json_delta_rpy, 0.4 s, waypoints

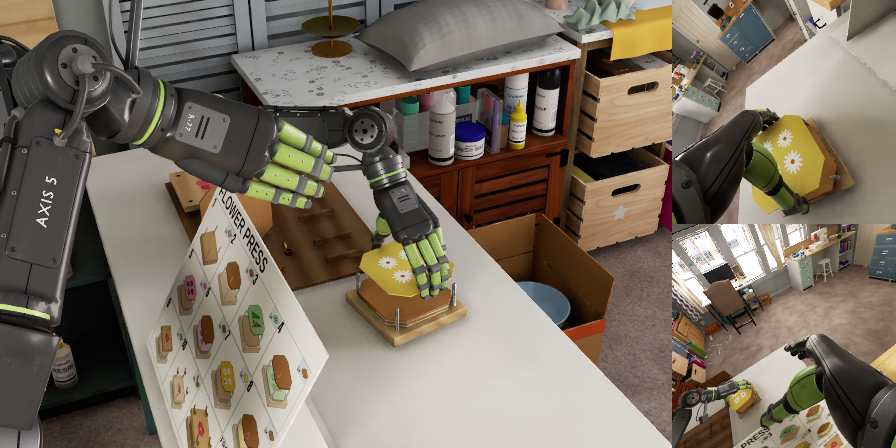R 412 -242 478, 38 68 -63, 82 -56 -11, 96, tips 15 -12 123, 21 106 124, 4 106 125, -13 107 122, -28 104 102. L 620 67 79, 0 2 -100, -37 93 2, 96, tips 15 21 117, 21 -116 118, 4 -115 120, -13 -115 117, -27 -105 102. Base. Camera 357 -999 870, 13 83 -54, 98 -17 -4

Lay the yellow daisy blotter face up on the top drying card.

{"right": {"position": {"x": -0.3, "y": 1.2, "z": 0.3}}, "left": {"position": {"x": 0.5, "y": -1.1, "z": -3.4}, "rotation": {"roll": -0.2, "pitch": -0.2, "yaw": 0.2}, "thumb": {"thumb_x": -1.0, "thumb_y": -1.0, "thumb_z": 0.2}, "index": {"index_x": 0.0, "index_y": 3.2, "index_z": 1.4}, "middle": {"middle_x": 0.0, "middle_y": 1.6, "middle_z": 0.3}, "ring": {"ring_x": 0.2, "ring_y": 3.1, "ring_z": 1.1}, "little": {"little_x": -1.2, "little_y": -3.0, "little_z": -1.9}}, "base": {"forward": -0.2, "left": -0.1, "turn_left": 0.0}}
